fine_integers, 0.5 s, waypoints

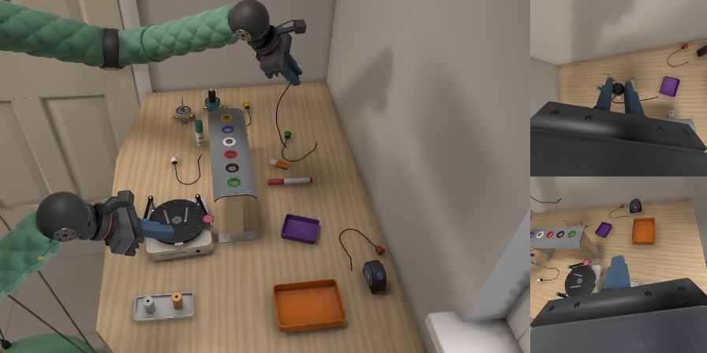R 569 -14 282, 75 29 -59, 36 -93 0, 0. L 855 395 379, 55 19 -82, -18 -93 -33, 20. Base. Camera 742 -652 1078, 3 71 -71, 100 -3 1
56850,-1392,28205,-26129,-4864,-13326,0,85490,39450,37892,-27295,3906,-7804,2036,0,0,0

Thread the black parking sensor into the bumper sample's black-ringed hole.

56860,-1382,28204,-26133,-4860,-13331,1,77048,36360,40838,-26984,-735,-10658,0,0,1,-2
